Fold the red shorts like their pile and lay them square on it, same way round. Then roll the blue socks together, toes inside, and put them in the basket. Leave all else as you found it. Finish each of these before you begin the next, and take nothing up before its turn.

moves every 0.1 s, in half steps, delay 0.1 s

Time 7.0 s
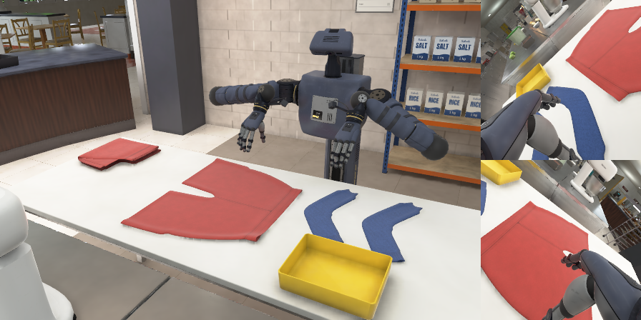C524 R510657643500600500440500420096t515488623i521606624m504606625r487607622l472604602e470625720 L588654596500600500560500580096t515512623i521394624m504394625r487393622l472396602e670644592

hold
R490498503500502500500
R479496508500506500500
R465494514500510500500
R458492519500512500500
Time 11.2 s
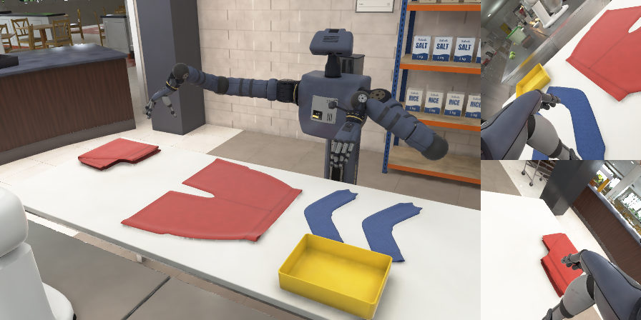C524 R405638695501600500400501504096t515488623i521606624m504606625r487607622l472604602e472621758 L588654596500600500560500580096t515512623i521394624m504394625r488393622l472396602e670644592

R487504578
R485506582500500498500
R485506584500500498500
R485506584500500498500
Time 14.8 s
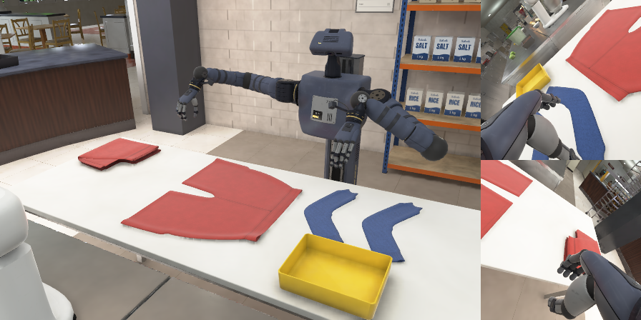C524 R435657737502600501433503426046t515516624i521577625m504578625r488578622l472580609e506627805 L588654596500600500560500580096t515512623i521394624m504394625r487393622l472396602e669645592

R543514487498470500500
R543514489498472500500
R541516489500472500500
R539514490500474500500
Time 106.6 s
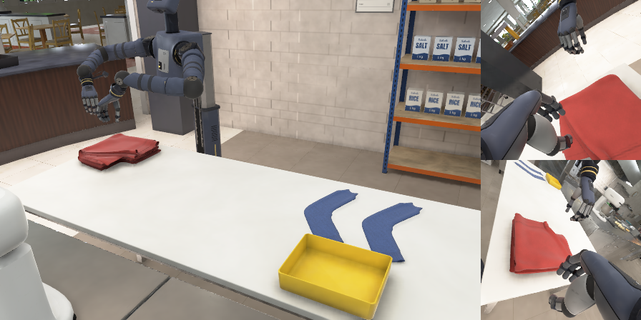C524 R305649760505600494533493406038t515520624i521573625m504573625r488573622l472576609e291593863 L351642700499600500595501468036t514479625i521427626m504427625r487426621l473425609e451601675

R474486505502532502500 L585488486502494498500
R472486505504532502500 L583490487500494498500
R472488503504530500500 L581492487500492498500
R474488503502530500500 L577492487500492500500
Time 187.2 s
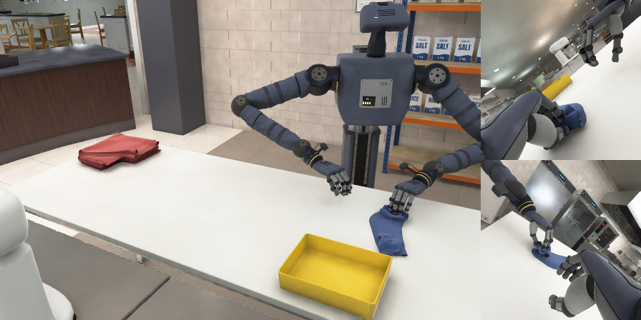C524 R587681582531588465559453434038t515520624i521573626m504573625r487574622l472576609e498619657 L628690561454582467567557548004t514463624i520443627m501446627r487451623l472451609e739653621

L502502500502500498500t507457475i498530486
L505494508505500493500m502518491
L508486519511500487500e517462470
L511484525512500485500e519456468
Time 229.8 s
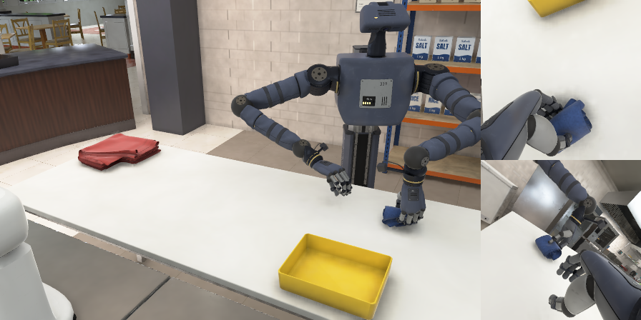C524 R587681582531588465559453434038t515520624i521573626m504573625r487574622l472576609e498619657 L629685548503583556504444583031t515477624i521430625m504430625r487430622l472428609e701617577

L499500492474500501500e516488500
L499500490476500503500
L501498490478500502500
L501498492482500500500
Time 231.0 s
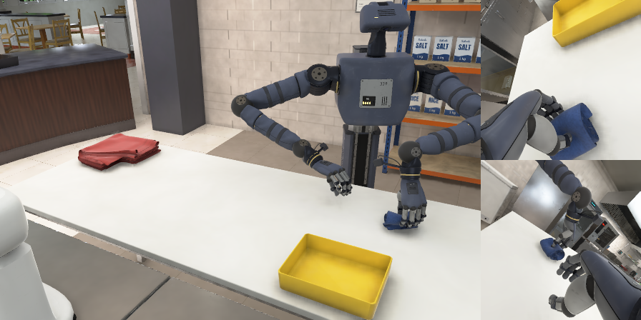C524 R587681582531588465559453434038t515520624i521573626m504573625r487574622l472576609e498619657 L628685540501597523505477597031t515476624i521430625m504430625r487430622l472428609e705615577

hold
hold
L500500504500502500500t500509500i500491500m500491500r500491500l501492500
L501500506500504500500t500520500i500483500m500483500r500483500l500483500
L501500506t501531499i500477500m500477500r501482501l500478497
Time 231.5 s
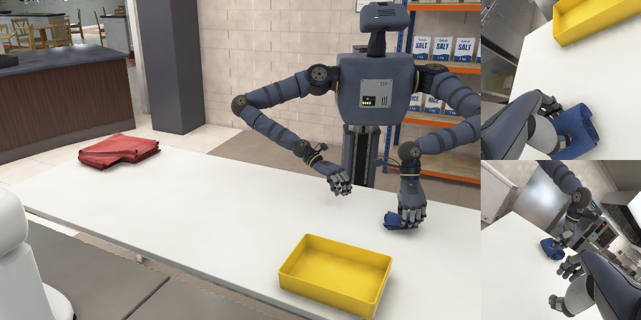C524 R587681582531588465559453434038t515520624i521573626m504573625r487574622l472576609e498619657 L628685540502597523506477597040t515481624i521425625m504426625r487425622l472423610e705615578

L501498506t500524499i500481500m500479500r500481500l500482495
L499494508t500511500i500487500r500486499
L499488508
L499486508498500500500
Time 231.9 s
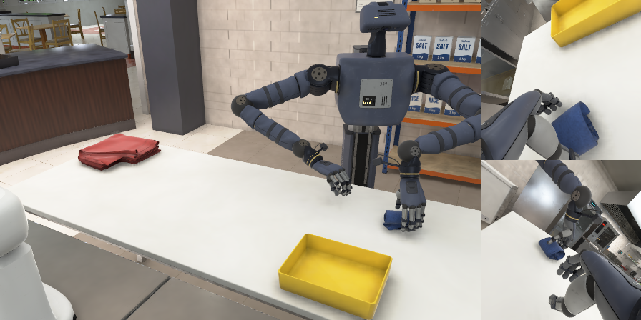C524 R587681582531588465559453434038t515520624i521573626m504573625r487574622l472576609e498619657 L628684542502597522507477597091t515507624i521402626m503402626r487403622l472401605e705614578

L501486508496500500500t500498500
L499486510494500501500t500499500
L499488510492500501500e506490499
L499492510490500501500e506490499
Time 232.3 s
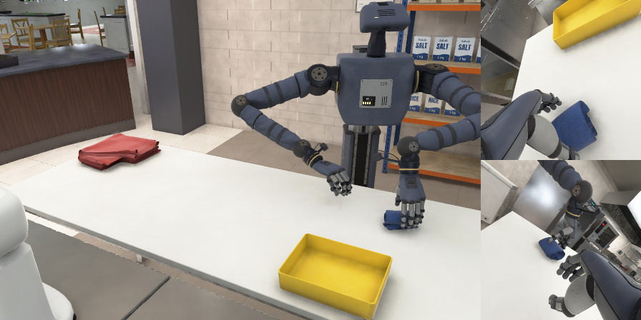C524 R587681582531588465559453434038t515520624i521573626m504573625r487574622l472576609e498619657 L628681544501598519507481598089t515505625i521401626m503401626r487401622l472401605e707613578

L499496510490500501500
L499500512492500501500
L501504510492500501500
L501508508490500501500
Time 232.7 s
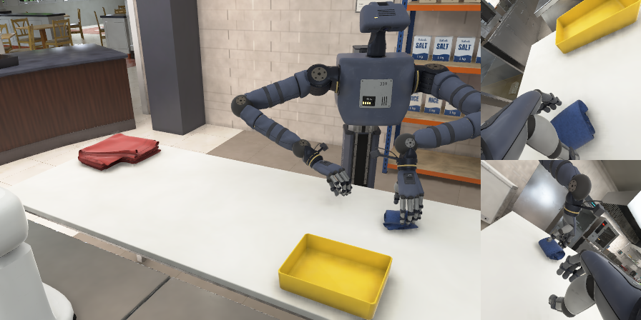C524 R587681582531588465559453434038t515520624i521573626m504573625r487574622l472576609e498619657 L628681546501599511507489599090t515506625i521401626m503401626r487401622l472401605e708613578

L499512508490500501500
L499514506494500501500
L501518506496500500500
L500522504496500500500
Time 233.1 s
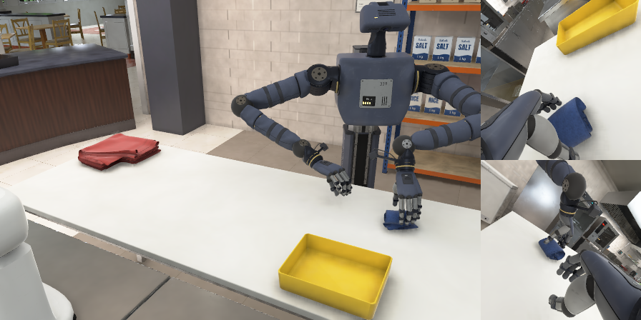C524 R587681582531588465559453434038t515520624i521573626m504573625r487574622l472576609e498619657 L627684547500600506507494600090t515506625i521401626m503401626r487401622l472401605e708615578

L500522504494500501500
L500520502
L500520502496500500500
L500518500494500499500
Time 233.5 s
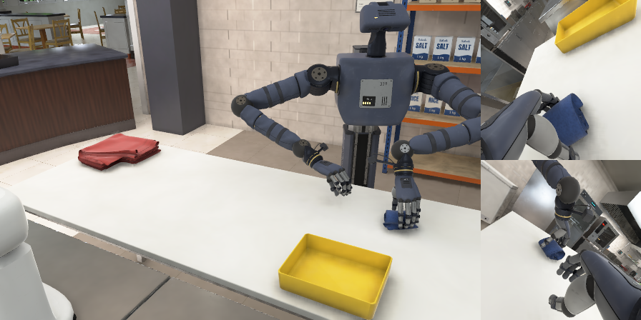C524 R587681582531588465559453434038t515520624i521573626m504573625r487574622l472576609e498619657 L628688547500600503507497600090t515506625i521401626m503401626r487401622l472401605e708619579

L500516500
L500510502498500500500
hold
hold
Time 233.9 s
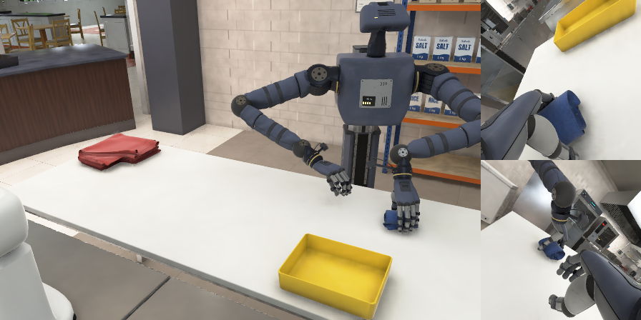C524 R587681582531588465559453434038t515520624i521573626m504573625r487574622l472576609e498619657 L627691547500600500507500600090t515506625i521401626m503401626r487401622l472401605e707620579

hold
Lt500493500i500508500m501508500r500508500l500507503
Lt500489500i500511500m501512500r500512500l500510504
L502500498498500500500t500490500i500510500m500512500r500512500l500509503
Lt500491500i500510500m500512500r500512500l500510502
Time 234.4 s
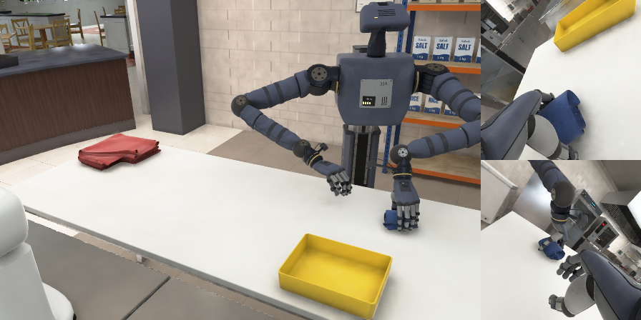C524 R587681582531588465559453434038t515520624i521573626m504573625r487574622l472576609e498619657 L628691547500600500507500600069t515496625i521411626m504412626r487412622l472410609e707620579

Lt500490500i500511500m500512500r500512500l500514501
Lt500491500i500511500m500512500r500512500l500512500
Lt500491500i500511500m500511500r500511500l500510499
L500500500498500500500t500491500i500505500m500506500r500505500l500503500
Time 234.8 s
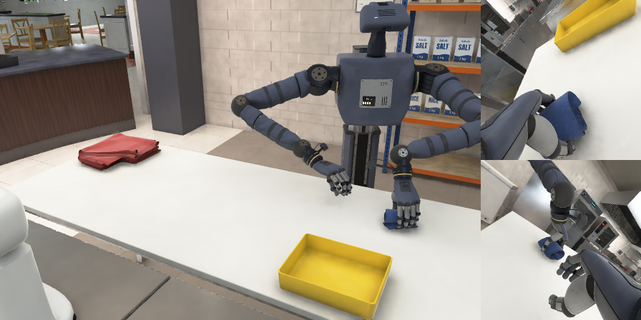C524 R587681582531588465559453434038t515520624i521573626m504573625r487574622l472576609e498619657 L628691547500600499507501600048t515487625i521422626m504425626r487425622l472424609e707620579

Lt500490500i500506500m500504500r500504500l500503500
Lt500492499i500507499m500504499r500506500l500507500
Lt502476493i499518496m500511497r500509500l500509500
Lt503466487i499523493m500514496r500508500l500509500
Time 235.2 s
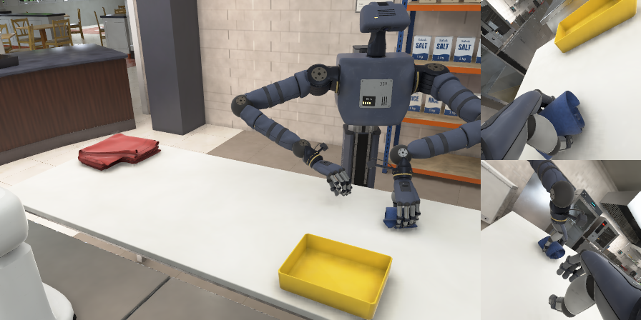C524 R587681582531588465559453434038t515520624i521573626m504573625r487574622l472576609e498619657 L628691547500600499507502600030t515477624i521431625m504431625r487432622l472431609e707620579

L500500500498500500500t502478493i500514496m500510498r500506500l501506500
Lt501494499i500506499m500505500r500506500l501505500
L500500500t500502501i500503500m500502500l500504500
Lt499508503i500500501m500501501r500505500l500504500e500494498
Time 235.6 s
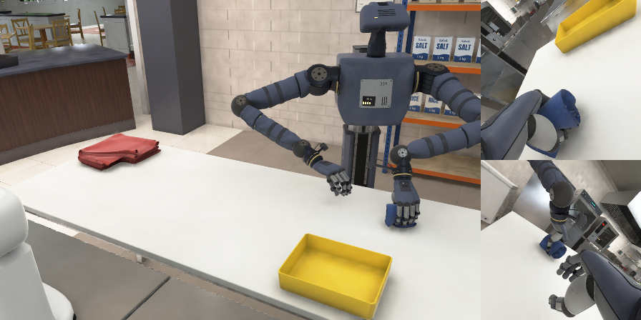C524 R587681582531588465559453434038t515520624i521573626m504573625r487574622l472576609e498619657 L628691547500600498507502600009t516464622i521440624m504440624r487441622l473439609e707620580

Lt499509502i500500501m500501501r500504500l500504500
L500500500498500500500
Lt500502500i500502500m500502500r500503499l500502500
hold
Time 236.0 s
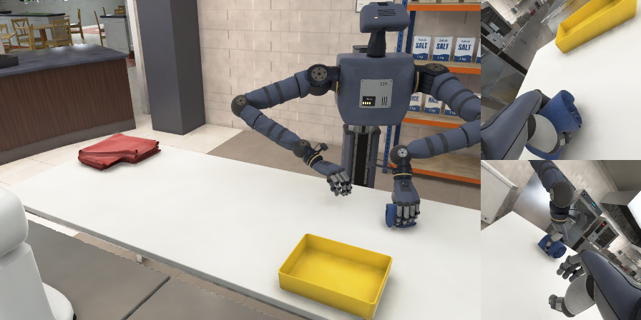C524 R587681582531588465559453434038t515520624i521573626m504573625r487574622l472576609e498619657 L628691547500600497507503600019t515473624i521439625m504441625r487445622l472443609e707620579

Li500501500
hold
hold
L500488500
L500476500498500500500
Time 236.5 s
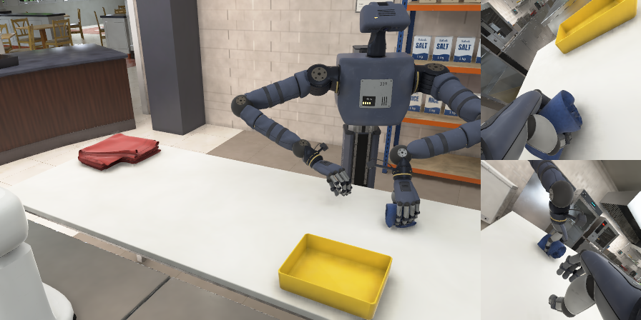C524 R587681582531588465559453434038t515520624i521573626m504573625r487574622l472576609e498619657 L628690547500600497507503600018t516473624i521440625m504442625r487446621l472444609e707620579

L500464498
L500456498498500500500l500501500
L500450496498500500500e503470494
L500448496496500500500e503468494
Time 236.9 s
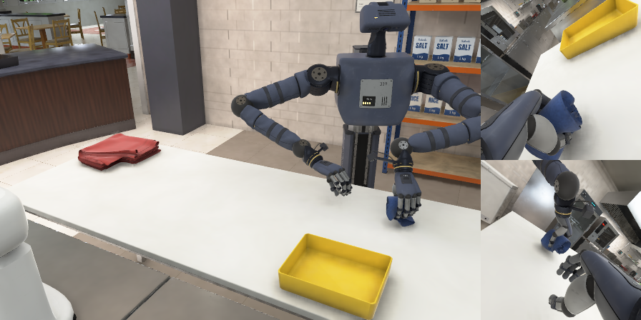C524 R587681582531588465559453434038t515520624i521573626m504573625r487574622l472576609e498620657 L628681546499600495507505600018t516473624i521440625m504442625r487446621l472445609e709615578

L499446494496500500500e504470496
L499448492496500498500e504470496
L499452490496500498500
L499456488496500500500t500499500i500501500
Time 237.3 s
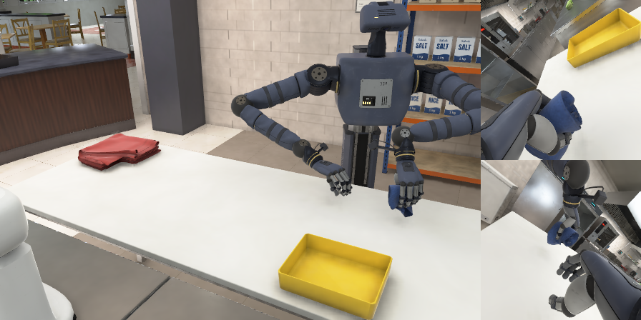C524 R587681582531588465559453434038t515520624i521573626m504573625r487574622l472576609e498619657 L627670545500600492507508599018t516473624i521440625m504442625r487446621l472445609e709609577

L501462488496500500500
L501470490
L501484494t500498500m500501500
Li500501500
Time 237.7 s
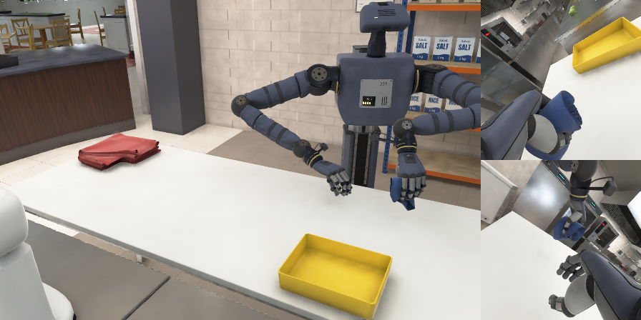C524 R587681582531588465559453434038t515520624i521573626m504573625r487574622l472576609e498619657 L627664542500599490507510599017t516473624i521440625m504442625r487446621l472445609e710606577

L500500500r500501500
Li500502500m500501500l500501500
Lr500502500
Lt499498500m500501500
Lm500501500
Ll501501500
Lt500498500i500502500m500501500 B501500498
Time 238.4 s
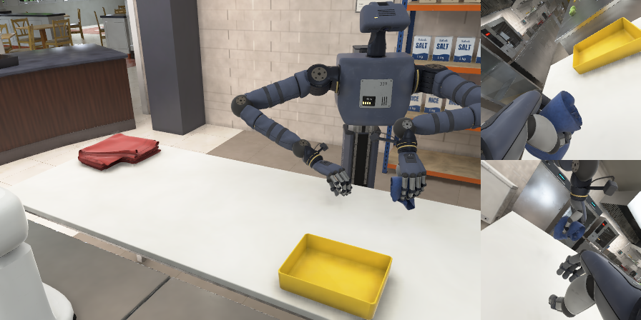C524 R587681582531588465559453434038t515520624i521573626m504573625r487574622l472576609e498619657 L627664542500599490507510599015t515472624i521442626m504443625r487448622l472446609e710606577

Lr500501500 B502500496
Lt500497500m500502500l500501500 B503500493
Li500502499r500502500 B504500491
Ll500502500 B505500488
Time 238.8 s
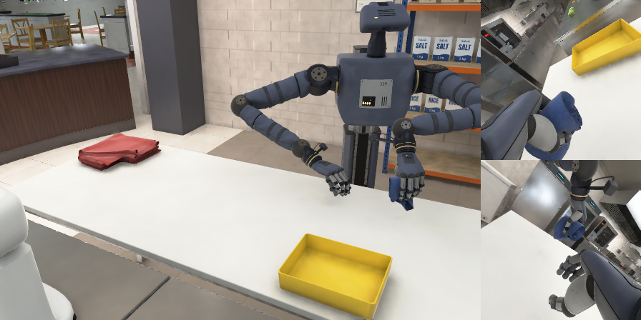C524 R585681581531588465558453433038t515520624i521573626m504573625r487574622l472576609e497619658 L624664541499599490509510599013t515472625i521443626m504444626r487449622l473447609e708606575

Lt500496499i500503499m500502499r500502500 B506500486
B507500485
B508500484
B508500483
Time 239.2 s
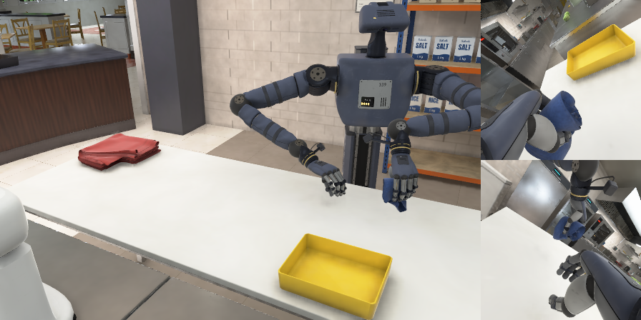C524 R581681581529588464555453431038t515520624i521573626m504573625r487574622l472576609e496619661 L618664539499599490513510599012t515471624i521443626m504445625r487450622l473449609e703606569

B508500483
Lt500497500 B508500484
B508500484
B507500485
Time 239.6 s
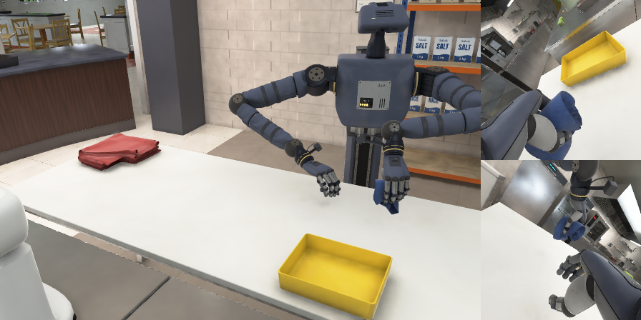C524 R575681580527588462551453428038t515520624i521573626m504573625r487574622l472576609e495619665 L611664537498599490518510598012t515471625i521443626m504445625r487450622l473449609e697606562

Lm500502500r501501500 B506500487
Ll500501500 B505500489
Lt500496499 B504500491
Lr500502499 B503500493
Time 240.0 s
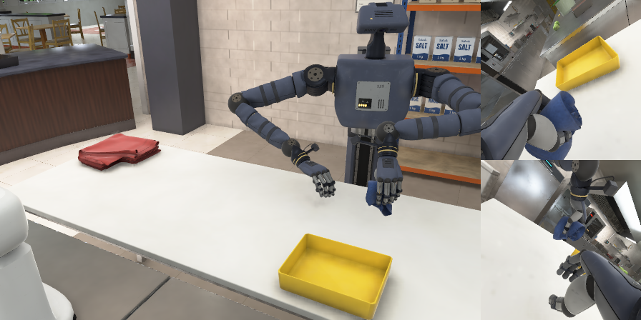C524 R571681580526588461549453426038t515520624i521573626m504573625r487574622l472576609e494619668 L605664535498599490522510597011t516471625i521443626m504446626r488450622l472449609e692606558

hold
B501500499
B501500498
B502500496
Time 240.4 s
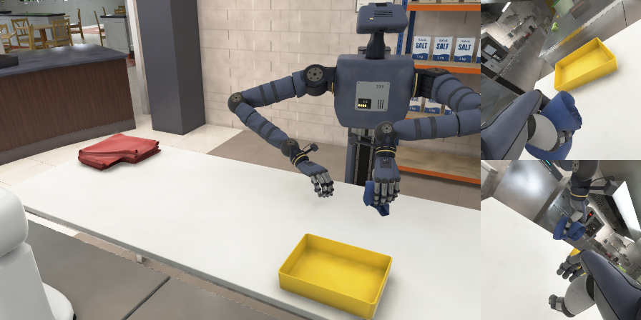C524 R571681580526588461548453426038t515520624i521573626m504573625r487574622l472576609e494619668 L604664535498599490522510597011t516471625i521443626m504446626r487451622l472450609e691606556

B503500493
B504500491
B505500488
B506500487
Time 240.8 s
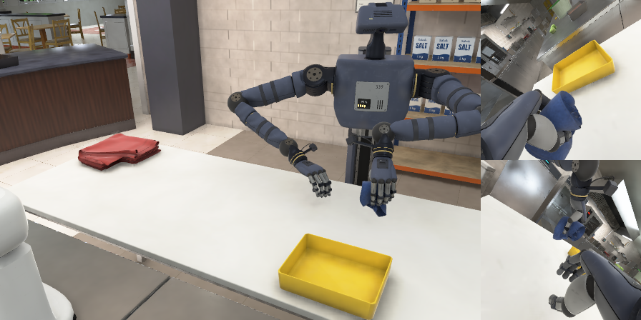C524 R568681580525588460546453425038t515520624i521573626m504573625r487574622l472576609e494619670 L600664534498599490525510596011t516471625i521443626m504446626r487451622l472450609e688606553

B507500485
B508500484
B508500483
B508500483
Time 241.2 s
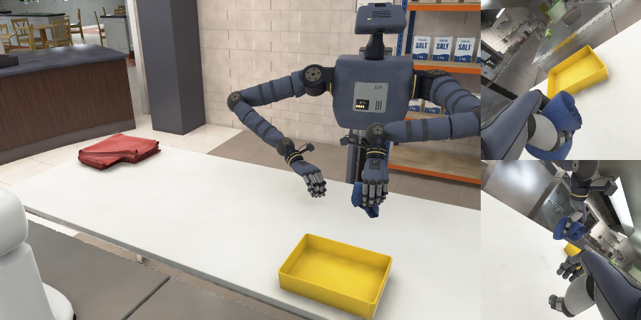C524 R563681580523588459543453422038t515520624i521573626m504573625r487574622l472576609e493619674 L593664533497599490529510595011t516471625i521443626m504446626r487451622l472450609e681606548

B508500483
B508500484
B507500485
B507500486
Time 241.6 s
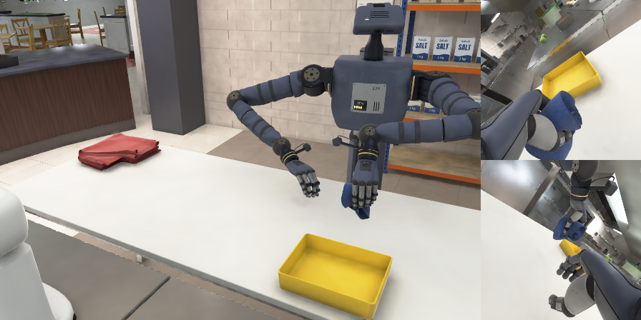C524 R558681580521588458539453421038t515520624i521573626m504573625r487574622l472576609e492619677 L586664531497599490534510593011t516471625i521443626m504446626r487451622l472450609e674606542

B506500487
B505500489
B504500491
B503500494
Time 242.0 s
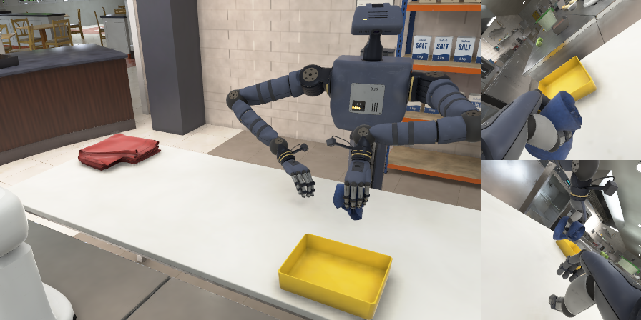C524 R554681581519588457536453419038t515520624i521573626m504573625r487574622l472576609e492619680 L580664531497599491537510592011t516471625i521443626m504446626r487451622l472450609e669606539

B502500496
hold
B502500496
B504500492
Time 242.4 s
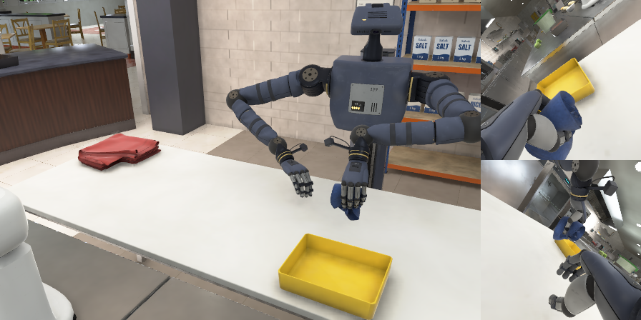C524 R553681581519588457535453419038t515520624i521573626m504573625r487574622l472576609e492619681 L579664531496599491538510592011t516471625i521443626m504446626r487451622l472450609e668606538

B505500488
B506500487
B506500488
B505500491
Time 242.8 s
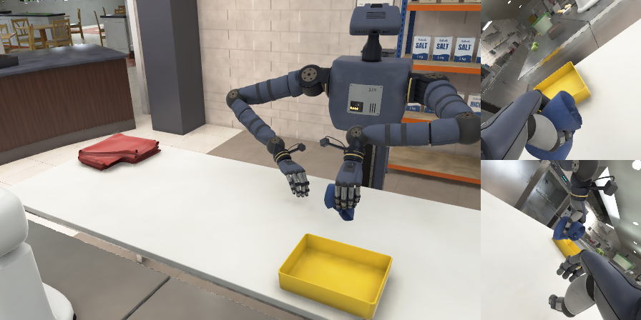C524 R549681581517588457532453418038t515520624i521573626m504573625r487574622l472576609e492619683 L573664530496599491541510590011t516471625i521443626m504446626r487451622l472450609e662606534

hold
hold
hold
L497494476496500502500 B500500500
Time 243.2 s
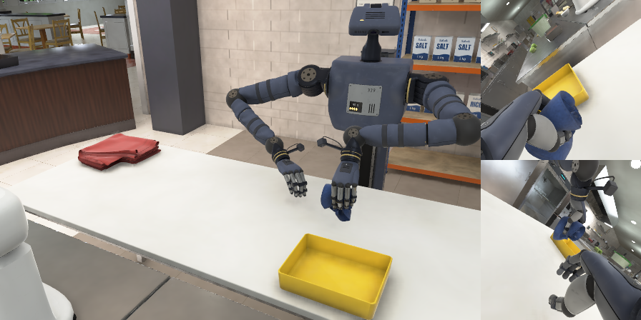C524 R548681582517588456532453417038t515520624i521573626m504573625r487574622l472576609e492619684 L572664530496599491542510590011t516471625i521443626m504446626r487451622l472450609e661606533

L492490449492500503500
L491490437492502503500
L491490439492502505500
L491492441491500505500e504496500
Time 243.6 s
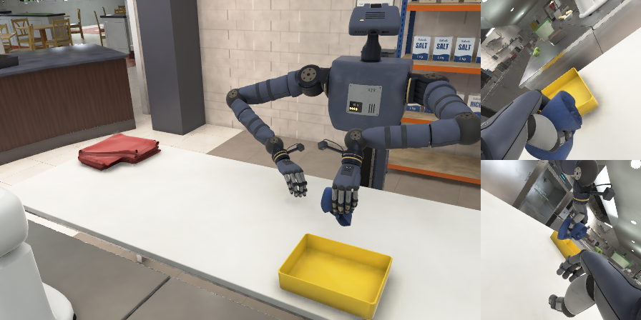C524 R548681582517588457532453417038t515520624i521573626m504573625r487574622l472576609e492619684 L569662516493599485542517589011t516471625i521443626m504446626r487451622l473450609e663606533

L490494443491500505500e500496500
L488496443492502505500e500498500
L488498443492502505500e498502500
L487498441491502505500e496504500
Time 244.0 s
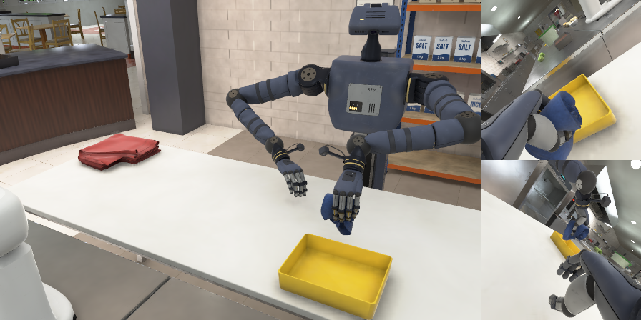C524 R548681582517588456532453417038t515520624i521573626m504573625r487574622l472576609e492619684 L567661505490597480543522588011t516470625i521443626m504446626r487451622l473450609e663605533

L485498441491502505500e490504501
L483500441491502505500e486504502
L483504439491502505500
L483506438490502503500
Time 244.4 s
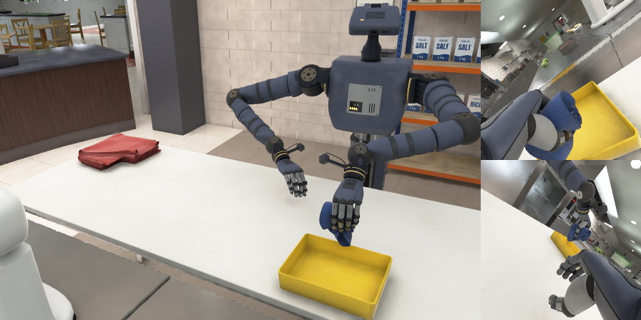C524 R548681582517588456532453417038t515520624i521573626m504573625r487574622l472576609e492619684 L563661492487596474543530585011t516470625i521443626m504446626r487451622l473450609e660606534

L481508438492502505500
L481510442492502505500
L482512446491502505500
L483512452491502505500e473514507
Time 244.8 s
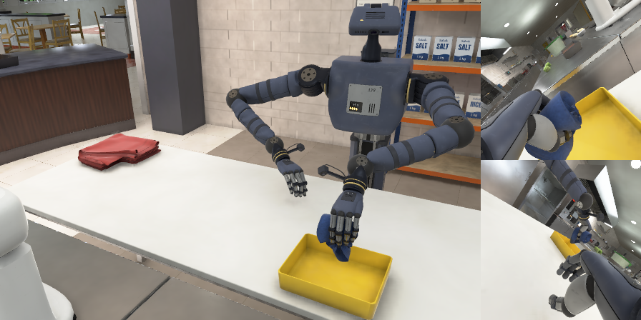C524 R548681582517588457532453417038t515520624i521573626m504573625r487574622l472576609e492619684 L559663479484593468543536583011t516470625i521443626m504446626r487451622l473450609e654610535

L483518458492502505500e469514508
L486530463494500505500e467520510
L486544467494500503500
L487554471494500503500
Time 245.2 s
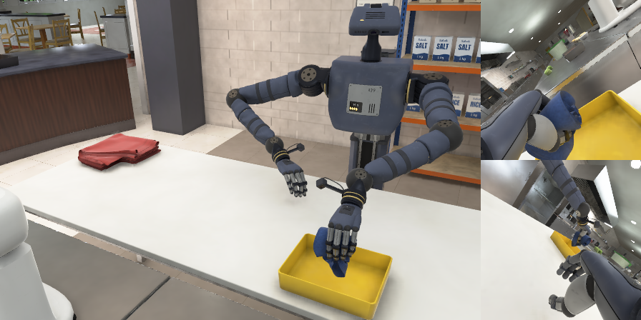C524 R548681582517588456532453417038t515520624i521573626m504573625r487574622l472576609e492619684 L556670470481592464543540581011t516470625i521443626m504446626r487451622l473450609e647614537

L490560479
L495546491
L500528502
L505516508500500500500
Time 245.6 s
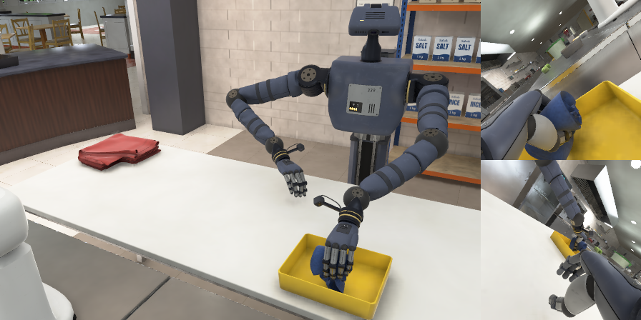C524 R548681582517588457532453417038t515520624i521573626m504573625r487574622l472576609e492619684 L554679467480591463543542580011t516470625i521443626m504446626r487451622l473450609e642621541

L507516509502500500500
L507516509504500498500
L507514511506500495500
L508512513506500495500
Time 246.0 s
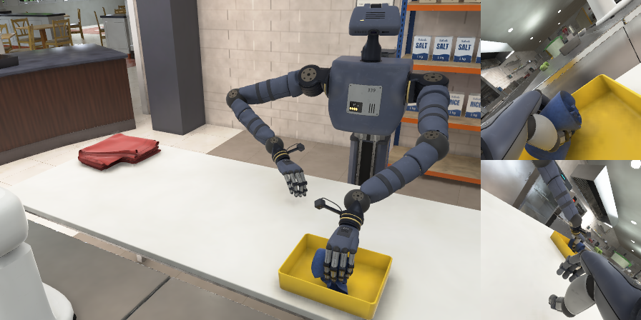C524 R548681582517588457532453417038t515520624i521573626m504573625r487574622l472576609e492619684 L556683470482592466544539581011t516470625i521443626m504446626r487451622l473450609e643622541

L508512513508500497500
L508512513508500497500
L510510513508500495500
L510508515508500495500e508492495
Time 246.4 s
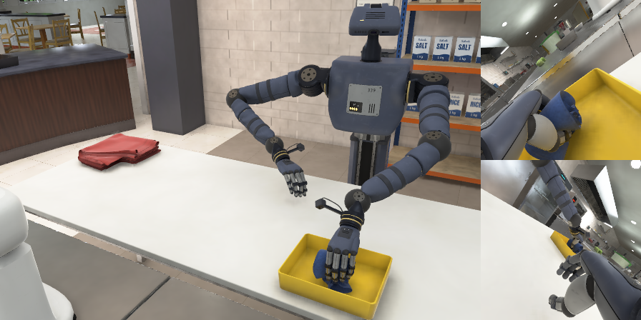C524 R548681582517588456532453417038t515520624i521573626m504573625r487574622l472576609e492619684 L557686473485594471545533583011t516470625i521443626m504446626r487451622l473450609e645622540

L508508515508500495500e506490495
L508508515508500495500e506494497
L508508515508500497500e508498497
L507504507506500497500e504496498
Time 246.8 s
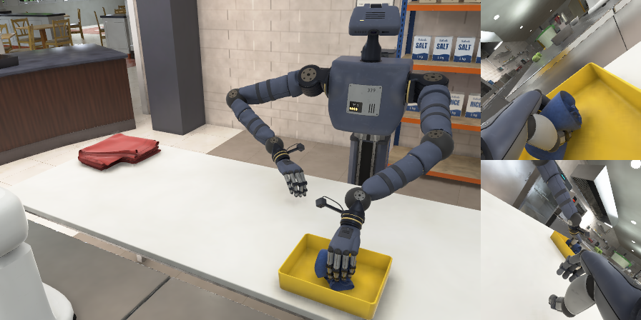C524 R548681582517588456532453417038t515520624i521573626m504573625r487574622l472576609e492619684 L559688476487596476545527585011t516470625i521443626m504446626r487451622l473450609e646620539

hold
hold
hold
L500500502
Lt499500500i500499500m500497500r499496501l498496501
